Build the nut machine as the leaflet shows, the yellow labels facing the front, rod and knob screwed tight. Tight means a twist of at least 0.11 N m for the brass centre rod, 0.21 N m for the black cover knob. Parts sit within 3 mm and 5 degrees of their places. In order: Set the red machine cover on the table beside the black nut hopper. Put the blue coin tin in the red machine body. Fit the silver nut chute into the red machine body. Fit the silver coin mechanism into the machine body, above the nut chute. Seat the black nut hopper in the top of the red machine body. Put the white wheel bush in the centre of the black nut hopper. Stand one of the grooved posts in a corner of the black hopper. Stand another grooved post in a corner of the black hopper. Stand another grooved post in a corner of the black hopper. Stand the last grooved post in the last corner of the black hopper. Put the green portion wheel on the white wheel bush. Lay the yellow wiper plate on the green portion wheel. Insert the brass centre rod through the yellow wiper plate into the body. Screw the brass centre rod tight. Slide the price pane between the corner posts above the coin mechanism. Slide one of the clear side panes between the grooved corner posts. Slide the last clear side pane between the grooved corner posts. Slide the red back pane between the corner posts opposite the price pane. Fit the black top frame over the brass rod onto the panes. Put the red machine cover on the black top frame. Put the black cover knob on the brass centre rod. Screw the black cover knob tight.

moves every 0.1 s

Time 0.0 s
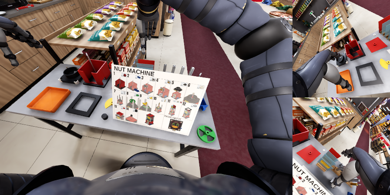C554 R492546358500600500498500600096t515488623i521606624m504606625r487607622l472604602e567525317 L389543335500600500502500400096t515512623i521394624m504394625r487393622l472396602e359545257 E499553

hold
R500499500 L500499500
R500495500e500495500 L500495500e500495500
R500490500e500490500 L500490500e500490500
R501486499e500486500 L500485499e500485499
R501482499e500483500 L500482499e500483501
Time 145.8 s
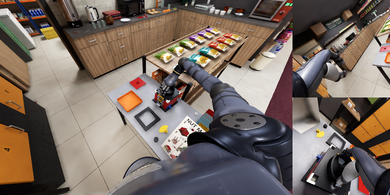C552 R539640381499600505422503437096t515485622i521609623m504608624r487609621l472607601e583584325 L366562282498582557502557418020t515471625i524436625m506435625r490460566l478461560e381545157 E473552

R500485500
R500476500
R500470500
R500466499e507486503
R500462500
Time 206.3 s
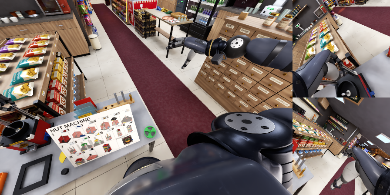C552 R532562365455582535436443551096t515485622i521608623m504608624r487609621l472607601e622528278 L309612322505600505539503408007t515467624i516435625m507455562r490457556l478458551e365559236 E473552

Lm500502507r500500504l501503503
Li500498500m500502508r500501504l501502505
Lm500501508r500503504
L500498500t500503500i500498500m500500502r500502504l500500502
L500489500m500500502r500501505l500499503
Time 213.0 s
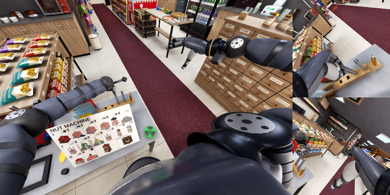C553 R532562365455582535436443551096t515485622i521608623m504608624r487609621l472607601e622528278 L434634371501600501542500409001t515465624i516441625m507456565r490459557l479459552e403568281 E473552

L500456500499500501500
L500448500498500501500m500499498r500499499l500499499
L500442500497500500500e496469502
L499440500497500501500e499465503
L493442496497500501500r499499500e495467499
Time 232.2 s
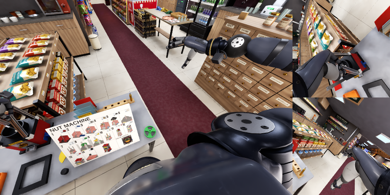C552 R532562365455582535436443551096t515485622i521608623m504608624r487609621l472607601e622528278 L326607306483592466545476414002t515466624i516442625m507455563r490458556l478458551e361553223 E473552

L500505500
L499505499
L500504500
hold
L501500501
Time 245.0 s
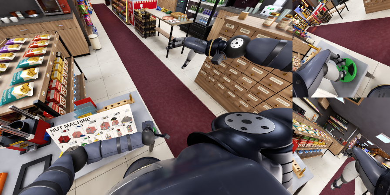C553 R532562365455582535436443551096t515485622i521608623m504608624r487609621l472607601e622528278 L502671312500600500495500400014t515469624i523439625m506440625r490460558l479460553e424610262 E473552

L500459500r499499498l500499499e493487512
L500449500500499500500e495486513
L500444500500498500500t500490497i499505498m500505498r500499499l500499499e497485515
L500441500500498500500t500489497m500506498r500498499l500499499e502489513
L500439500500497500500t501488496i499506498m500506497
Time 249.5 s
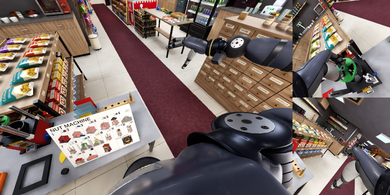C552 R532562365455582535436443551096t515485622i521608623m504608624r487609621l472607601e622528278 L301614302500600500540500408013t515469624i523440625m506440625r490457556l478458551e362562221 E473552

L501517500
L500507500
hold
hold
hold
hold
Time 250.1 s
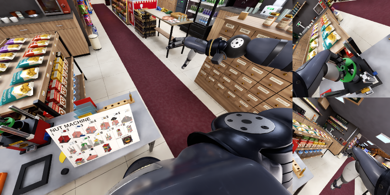C552 R532562365455582535436443551096t515485622i521608623m504608624r487609621l472607601e622528278 L301619302500600500540500408013t515469624i523440625m506440625r490457556l478458551e362564221 E473552

L500500501499499500500
L499500502498498500500
L500502502
L500505500
L500509499
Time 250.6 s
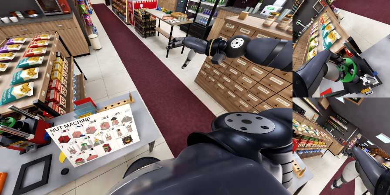C553 R532562365455582535436443551096t515485622i521608623m504608624r487609621l472607601e622528278 L301620302500600498541498409013t515469624i523440625m506440625r490457556l478458551e362564223 E473552

L500510499
L500506500t500488496
hold
hold
hold
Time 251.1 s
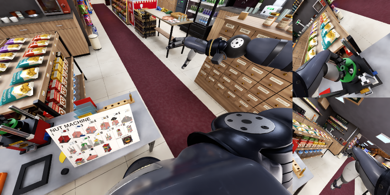C553 R532562365455582535436443551096t515485622i521608623m504608624r487609621l472607601e622528278 L301623302500600498541499409013t515468624i523440625m506440625r490457556l478458551e363566223 E473552

L500508500
L500517500500499501500
L501523500
L500525499e503507505
L500522499501499501500
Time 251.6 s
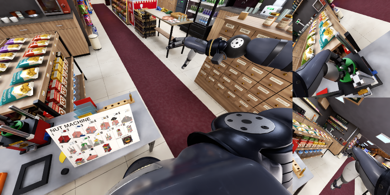C552 R532562365455582535436443551096t515485622i521608623m504608624r487609621l472607601e622528278 L301633302499600498542499409013t515468624i523440625m506440625r490457556l478458551e364569225 E473552

L500516500
L501509500
hold
hold
hold
L500500500t501491498i500504499m500505498
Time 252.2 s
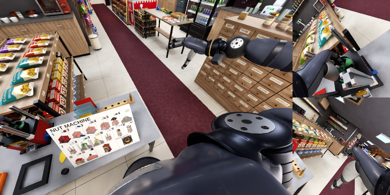C552 R532562365455582535436443551096t515485622i521608623m504608624r487609621l472607601e622528278 L301637302498600499543500410013t515469624i523440625m506440625r490457556l478458551e364571226 E473552

L500499500t500497499i500501499m500502499
Lt500501500i500499500m500499500
Lt500502500i499498500m500498500
Lt500503500i500497500m500497500
Lt500504500i500496500m500496500
Lt500507500i500491500m500490500r500502504l500502504
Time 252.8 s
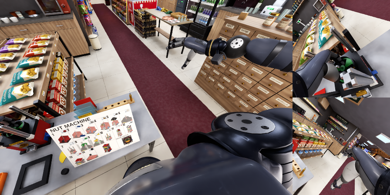C552 R532562365455582535436443551096t515485622i521608623m504608624r487609621l472607601e622528278 L301637302498600499543500410021t514472624i523436625m506437625r490457556l478458551e364571225 E473552

Lr500501504l500501503
Lt501504500r500502507l501502506
L500498500t501502500i500497500m500497500l500500503
L500489500m500499500r500500503l500500503
L500479500r500500502l500500502
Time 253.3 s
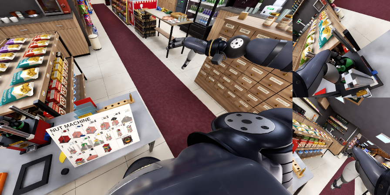C553 R532562365455582535436443551096t515485622i521608623m504608624r487609621l472607601e622528278 L301635302498600499543500410036t515478624i523428625m506427625r490459563l478460557e364570225 E473552

L501472500r500500502
L501469500
L500466500r500500502l501500501
L500466500r500500501
L500467500
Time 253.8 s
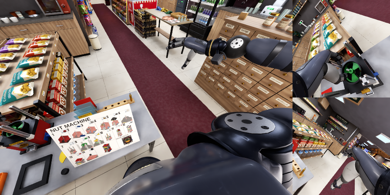C552 R532562365455582535436443551096t515485622i521608623m504608624r487609621l472607601e622528278 L301618302498600499543500410036t515479624i523427625m506427625r490460566l479460559e362563221 E473552

L500466500l500501501
L500463500
L503463499e497483496
L518469492
L536478484500501499500
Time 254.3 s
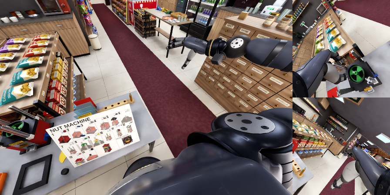C553 R532562365455582535436443551096t515485622i521608623m504608624r487609621l472607601e622528278 L304599301498600499543500410036t515479624i523427625m506427625r490460566l479461560e361555215 E473552

L548491479500502499500
L553502477
L556508477500502499500
L556509479
L556509479500502499500
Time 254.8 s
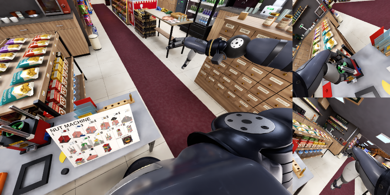C552 R532562365455582535436443551096t515485622i521608623m504608624r487609621l472607601e622528278 L332599290498600499540500409036t515479624i523427625m506427625r490460566l479461560e363552190 E473552

L556510478500503499500
L555514477
L552520478500502498500
L543532483500503498500
L532545488
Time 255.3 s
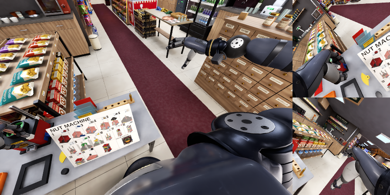C552 R532562365455582535436443551096t515485622i521608623m504608624r487609621l472607601e621528278 L360609278499600500536500407036t515479624i523427625m506427625r490460566l479461560e368548176 E473552

L520554493500502499500
L511558496500502499500
L504560498500502499500
L501560499500502500500
L500560499500502500500
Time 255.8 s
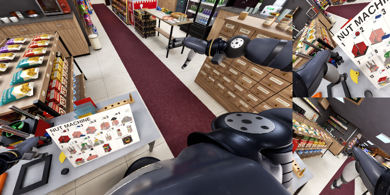C552 R532562365455582535436443551096t515485622i521608623m504608624r487609621l472607601e622528278 L366640276500600500533500406036t515479624i523427625m506427625r490460566l479461560e366555182 E473552

L500558500e495522522
L500553500501501500500
L500544501
L500535499
L500523500
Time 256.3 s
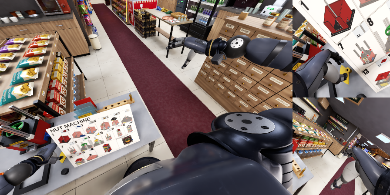C553 R532562365455582535436443551096t515485622i521608623m504608624r487609621l472607601e622528278 L366667276500600500531500405036t515479624i523427625m506427625r490460566l479461560e365567192 E473552

L500511500
hold
L500500500
hold
L500501500
L500506500499500500500
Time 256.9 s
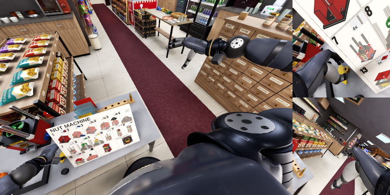C552 R532562365455582535436443551096t515485622i521608623m504608624r487609621l472607601e622528278 L366670276500600500531500405036t515479624i523427625m506427625r490460566l479461560e365569193 E473552

L501512500
L501513499
L501510500
L500507500500499500500
L500504500
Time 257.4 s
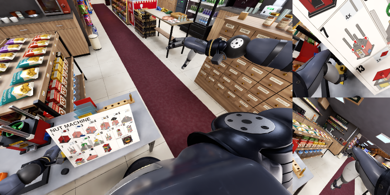C552 R532562365455582535436443551096t515485622i521608623m504608624r487609621l472607601e622528278 L367676276500600500532499405036t515479624i523427625m506427625r490460566l479461560e366573195 E473552

hold
hold
hold
Lt500496500i500504500m500505500
hold
Lt500496500m500505500
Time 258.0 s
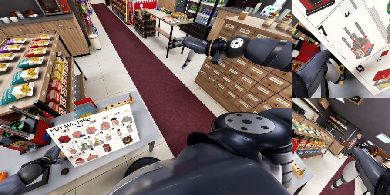C552 R532562365455582535436443551096t515485622i521608623m504608624r487609621l472607601e622528278 L367676276500600500532499405029t515475624i523431625m506432625r490460566l479461560e366573195 E473552

Lt500496500i500504500m500505500
Lm500505500
Lt500497500i500504500m500505500
Lt500496500i500504500m500505500
Li500504500m500505500
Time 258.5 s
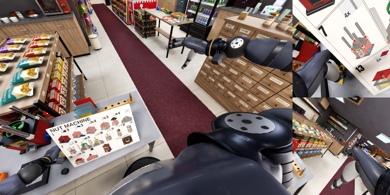C552 R532562365455582535436443551096t515485622i521608623m504608624r487609621l472607601e622528278 L367676276500600500532499405018t515471624i523436625m506439626r490460566l479461560e366573195 E473552

Lt500496500i500504500m500505500
Lt500501500i500504500m500500499
Li500504500m500499499
Li500504500
Lt500494499i500500499m500503500l500500499
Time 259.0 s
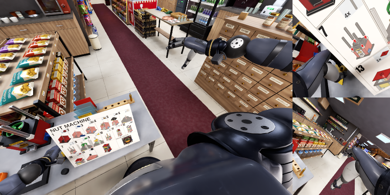C552 R532562365455582535436443551096t515485622i521608623m504608624r487609621l472607601e622528278 L367676276500600500532500405017t515472625i524441626m506439625r490460566l479461560e366573195 E473552

Lt501489498i500501499m500505499r500500498l500499498
Lt500491498i500500499m500504499r500500497l501500497
Li499503499m500504498r500500497l501499497
Lt500492498m499505498r500500497
Lt500491498i499504499r500500497l501500498
Lr500500497l500500498
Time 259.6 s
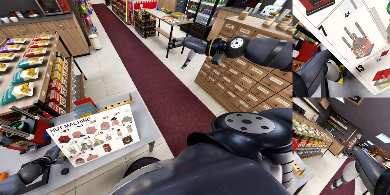C552 R532562365455582535436443551096t515485622i521608623m504608624r487609621l472607601e622528278 L367676276500600500532499405015t515470624i523440625m506440625r490460562l479460556e366573195 E473552

Lr500500497l500500498
Ll500500498
L500494500r500499497l500499498
L500484500
L499471500500498500500
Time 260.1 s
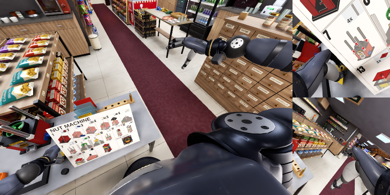C553 R532562365455582535436443551096t515485622i521608623m504608624r487609621l472607601e622528278 L367673276500600500532500405015t515469624i523440625m506440625r490459558l479459552e365571194 E473552

L499459500500494500500m500506498r499499499l500499499
L500450499500489500500
L501444500499485500500
L501442500499482500500t501489497i500504499m500506497r500499499
L500441500500481500500t501488497i500505499m500507497l500500499
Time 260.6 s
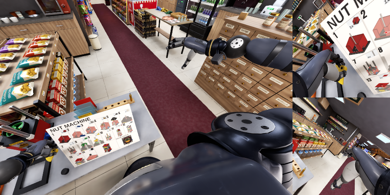C552 R532562365455582535436443551096t515485622i521608623m504608624r487609621l472607601e622528278 L367646276500600499553499415014t515470624i523440625m506440626r490458557l478458552e365559186 E473552

L499440501500479500500t501487496r500499499
L498440501500478500500
L495441503500477499500i499505498
L489442505499476499500
L480447509499475500500
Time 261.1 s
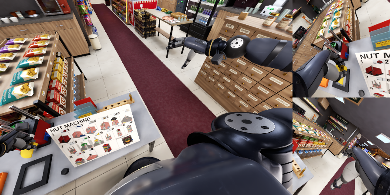C552 R532562365455582535436443551096t515485622i521608623m504608624r487609621l472607601e622528278 L364613277501600500583499444014t516469624i524440625m506440626r490457556l478458551e365553185 E473552

L468454513499475500500e492502528
L458465518500475500500e492503533
L450478522500476500500e493506538
L446489523499476500500e494507540
L444492523500476500500
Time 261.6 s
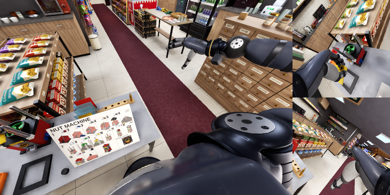C552 R532562365455582535436443551096t515485622i521608623m504608624r487609621l472607601e622528278 L341596286502600500599498488014t516469624i524440625m506440626r490457556l478458551e361555202 E473552

L444492523500477501500
L444492523500478501500
L447493522500480501500
L451496521500483502500
L456500519500486502500m500508496
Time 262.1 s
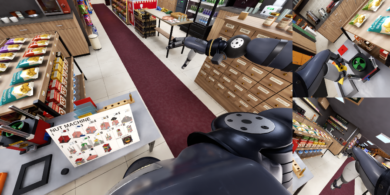C552 R532562365455582535436443551096t515485622i521608623m504608624r487609621l472607601e622528278 L312592297502600500596498526014t516469624i524440625m506440626r490457556l478458551e362556228 E473552

L465514514500489502500
L475530509500491502500
L486539505500495501500
L495540502e505513506
L499540500
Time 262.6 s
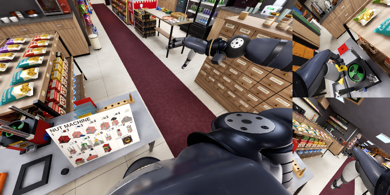C553 R532562365455582535436443551096t515485622i521608623m504608624r487609621l472607601e622528278 L301607302502600500592498539014t516469624i524441625m507440625r490457556l478458551e367559243 E473552

L500538499
L500532500
L500523500
L500512500
hold
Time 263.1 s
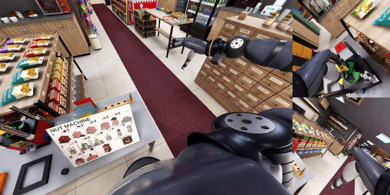C553 R532562365455582535436443551096t515485622i521608623m504608624r487609621l472607601e622528278 L301622302501600500592499539014t516469624i524441625m507440625r490457556l478458551e369566244 E473552

hold
hold
L499499500500498501500
L499500501499496501500
L499502501
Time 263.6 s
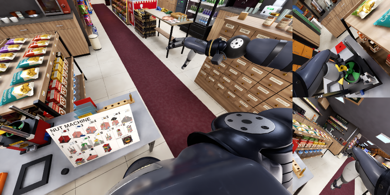C552 R532562365455582535436443551096t515485622i521608623m504608624r487609621l472607601e622528278 L301622302500600500591500541014t516469624i524441625m507440625r490457556l478458551e370566246 E473552

L500505501500499500500
L500509500
L500510499
L500506499
hold
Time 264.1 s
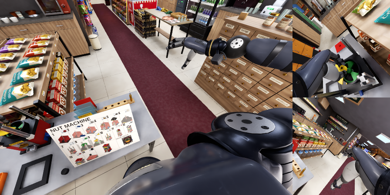C552 R532562365455582535436443551096t515485622i521608623m504608624r487609621l472607601e622528278 L301625302501600500591500542014t516469624i524441625m507440625r490457556l478458551e371567248 E473552

L500500501
hold
hold
L500506500
L500513500500500501500
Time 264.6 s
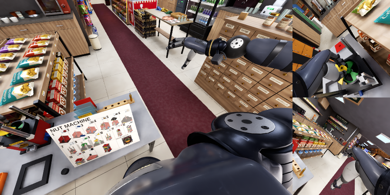C552 R532562365455582535436443551096t515485622i521608623m504608624r487609621l472607601e622528278 L300626302500600500591500542014t516469624i524441625m507440625r490457556l478458551e371567248 E473552

L500517500
L500516500
L500510500
L500504500
hold
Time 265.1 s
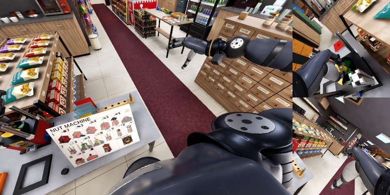C552 R532562365455582535436443551096t515485622i521608623m504608624r487609621l472607601e622528278 L300633302500600500591501542014t516469624i524441625m507440625r490457556l478458551e373570250 E473552

hold
L500500500t501491497i499503499m499506497
L500499500t500497499i500501500m500502499
Lt500501500i500499500m500499500
Lt500502500i500498500m500498500
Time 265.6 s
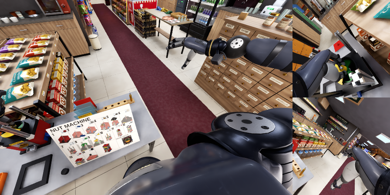C552 R532562365455582535436443551096t515485622i521608623m504608624r487609621l472607601e622528278 L300633302500600500591501542016t515471624i524440625m507439625r490457556l478458551e373570250 E473552

Lt500503500i500497500m500497500
Lt500504500i500496500m500496500
Lt500506500i500491500m500491500r500502504l501501504
Lm500492500r500501504l500501503
Li500494500r500502507l501502505
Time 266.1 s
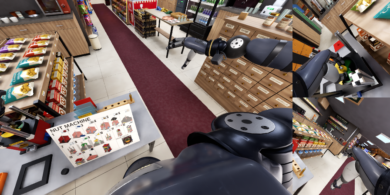C552 R532562365455582535436443551096t515485622i521608623m504608624r487609621l472607601e622528278 L300633302500600500591501542031t515477624i524431625m507430625r490459559l478459553e373570250 E473552

L500498499l500501503
L500489499r500500504
L500479500r500500502l500500502
L500472500r500500502
L500469500l501500502
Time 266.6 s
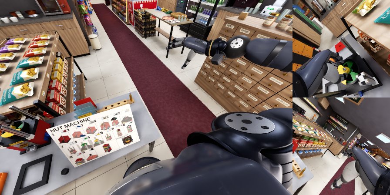C552 R532562365455582535436443551096t515485622i521608623m504608624r487609621l472607601e622528278 L301625302499600500591501542034t515478624i524429625m507429625r490460565l478461558e371567247 E473552

L500467500r500500501e493483493
L500467500r500500501l501500501
L500466499l500500501
L501465499500501500500
L506461498499509502500
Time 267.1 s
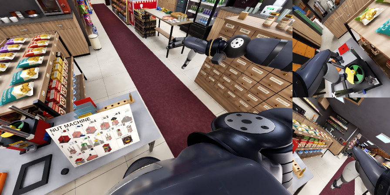C553 R532562365455582535436443551096t515485622i521608623m504608624r487609621l472607601e622528278 L301606302499600500591501542034t515478624i524429625m507429625r490460566l478461559e367559244 E473552

L513459496498518505500
L523466493498523507500
L530474490499526507500
L534480488499528508500
L535483489500530508500e495494445
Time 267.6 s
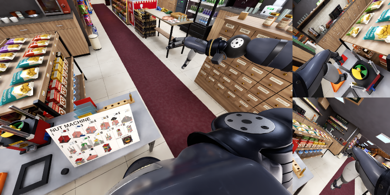C552 R532562365455582535436443551096t515485622i521608623m504608624r487609621l472607601e622528278 L313588298485599500599515500034t515478624i524429625m507429625r490460566l478461559e361556219 E473552

L535485489501530508500e499492446
L534486488502530508500e502491448
L533486489503531507500
L532486489504531507500
L531485489506530506500
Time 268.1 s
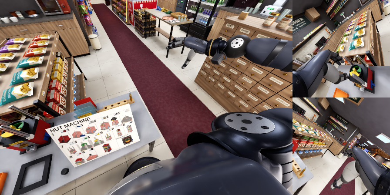C552 R532562365455582535436443551096t515485622i521608623m504608624r487609621l472607601e622528278 L331580293473595516579531448034t515478624i524429625m507429625r490460566l478461559e363551191 E473552

L531486488507530506500
L532485488507531505500
L532484488507531504500
L531485488508529503500
L530486489508527502500
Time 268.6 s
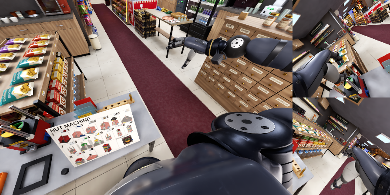C552 R532562365455582535436443551096t515485622i521608623m504608624r487609621l472607601e622528278 L349571287480589541537546419034t515478624i524429625m507429625r490460566l478461559e373544167 E473552

L529485489508525502500
L527485490507522501500e514497481
L524485491507518500500e510509486
L521487493505513500500e507508491
L517491495503508499500e505501495
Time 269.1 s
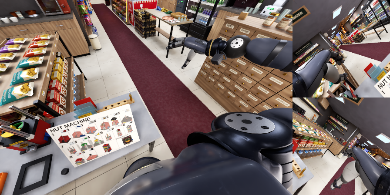C552 R532562365455582535436443551096t515485622i521608623m504608624r487609621l472607601e622528278 L364564282496583556505556417034t515478624i524429625m507429625r490460566l478461559e380543158 E473552

L509495498e503499496
Le500501500
L500500500500500500500
L499500500
hold
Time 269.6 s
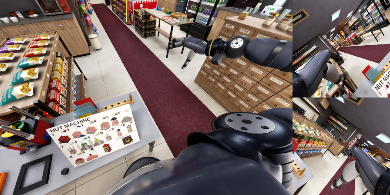C553 R532562365455582535436443551096t515485622i521608623m504608624r487609621l472607601e622528278 L366563281498582557503557418034t515478624i524429625m507429625r490460566l478461559e381543157 E473552

Rt500501500r500498500
Ri501499501m501500500r500475501l501490505
Rt500502501i502498501m502499501r501444485l504459506
Ri502498501m502498501r502437455l507436483
Rr502461448l506447458
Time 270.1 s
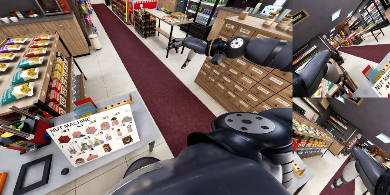C552 R532562365455582535436443551096t515487623i523606624m506607625r489551603l476563605e622528278 L366563282498582557503557418034t515478624i524429625m507429625r490460566l478461559e381543157 E473552

Rr501489464l503476458
Rl501496478
Rl500501492
Rr500500498l500501496 B500500501
B500500508
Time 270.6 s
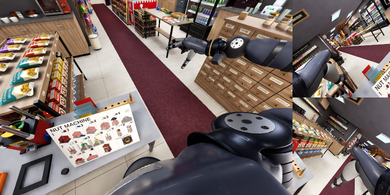C552 R532562365455582535436443551096t515487623i523606624m506607625r490540567l478539561e622528278 L366563282498582557503557418034t515478624i524429625m507429625r490460566l478461559e381543157 E473552

B500500522
R499500500l501500499 B500500538
L499500498 B500500551
R498499500 B500500561
R498499500 B500500567
